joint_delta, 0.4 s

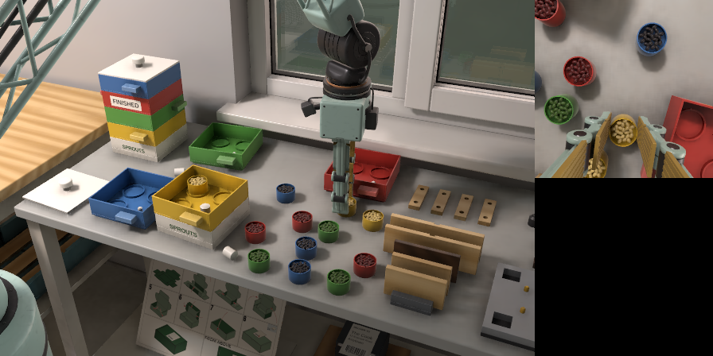R joints 29 42 107 0 31 50, 684 -368 41, 0 0 -100, 98 18 0, 40. Torso joints 37. Base. Camera -321 -714 739, 76 39 -52, 44 -90 -3

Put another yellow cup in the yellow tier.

R482440533495531460496 B500500500
